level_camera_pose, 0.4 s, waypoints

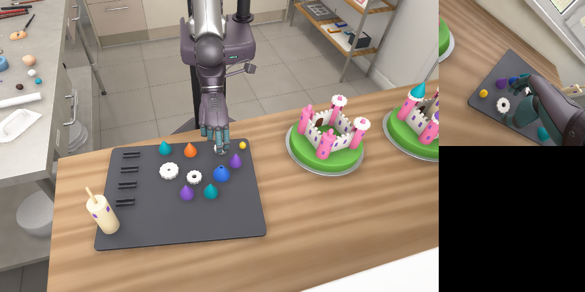R -2 624 563, 0 100 0, 10 0 -100, 52, tips 15 13 124, 24 81 126, 6 80 125, -10 40 66, -22 39 59. Camera 678, -1 76 65, 100 1 0
R499656391500600500510500400052t500500500i500500500m500500500r500500500l500500500

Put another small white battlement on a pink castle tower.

R500664391
